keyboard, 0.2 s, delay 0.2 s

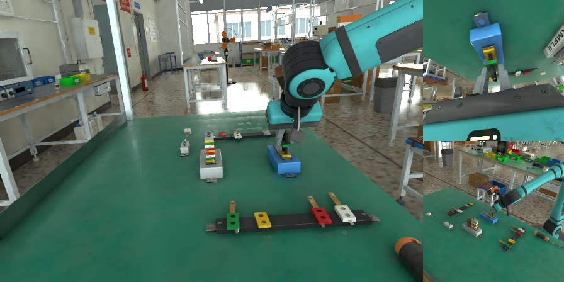R 170 237 661, -1 80 61, -100 0 -2, 21. Base. Camera 314, -2 33 94, 100 6 0

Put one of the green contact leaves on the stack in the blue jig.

> f3 x6
